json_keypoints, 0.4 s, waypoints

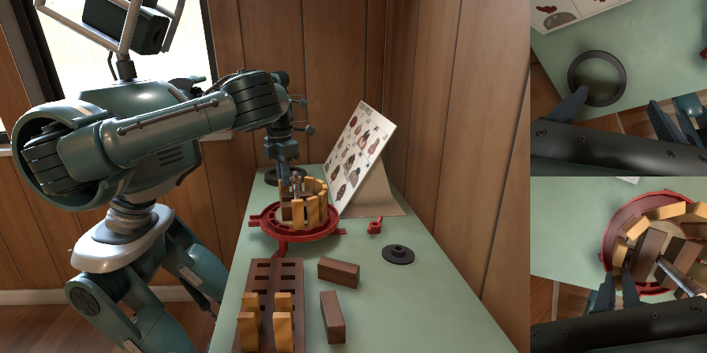R 311 178 135, 0 0 -100, 64 -77 0, 11. L 258 450 169, 1 -1 -100, -35 -94 0, 91. Base. Camera 487 -607 480, -26 89 -38, 97 24 -10
{"right": {"points": [310.1, 177.9, 254.5, 300.6, 189.5, 134.5, 320.5, 165.7, 134.6]}, "left": {"points": [256.4, 451.3, 288.8, 238.3, 398.0, 169.1, 277.1, 502.3, 168.6]}, "base": [0.0, 0.0, 0.000]}

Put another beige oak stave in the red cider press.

{"right": {"points": [310.6, 177.3, 253.5, 296.5, 194.6, 133.4, 326.0, 159.3, 133.7]}, "left": {"points": [256.4, 451.3, 288.8, 238.3, 398.0, 169.1, 277.1, 502.3, 168.5]}, "base": [-0.2, 0.1, 0.000]}
